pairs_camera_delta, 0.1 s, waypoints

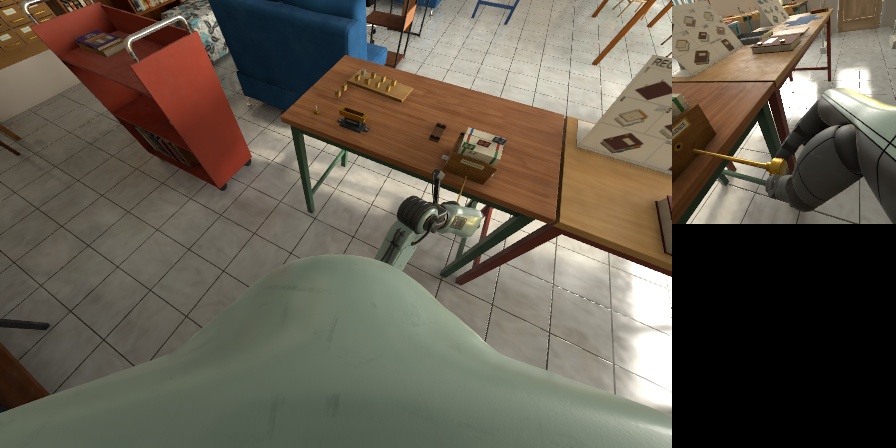R 372 -44 691, 31 -22 92, 90 38 -21, 10, tips 20 34 148, 21 72 150, 8 54 76, -14 51 67. Base. Camera 631, 0 -49 -87

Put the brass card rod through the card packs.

position x=+5 y=-8 z=+4 rotation rx=+0.2 ry=+0.6 rz=+0.3 grip=-10 thumb thumb_x=+2 thumb_y=+17 thumb_z=-5 index index_x=+3 index_y=-17 index_z=-6 middle middle_x=+0 middle_y=-1 middle_z=+0 ring ring_x=+0 ring_y=+0 ring_z=+0 | base forward=-1 left=+0 turn_left=+0.0
